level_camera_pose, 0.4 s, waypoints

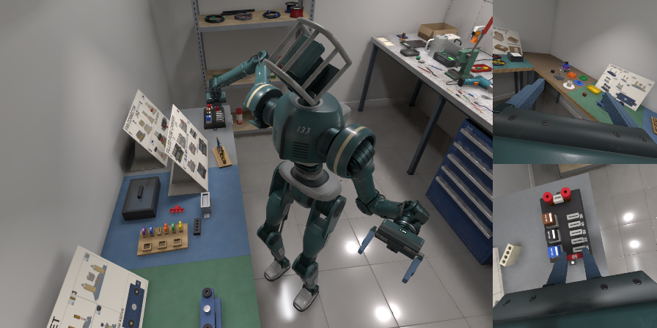R -211 891 1565, -6 90 43, 99 1 14, 28. L 334 719 420, -68 7 -73, -73 -5 68, 110. Base. Camera 1029, -3 65 76, 100 4 0
R447723641494590543599501514028 L583680355432507427427495568110 B500500500

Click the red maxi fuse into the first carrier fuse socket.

R448733644494589545599501512019
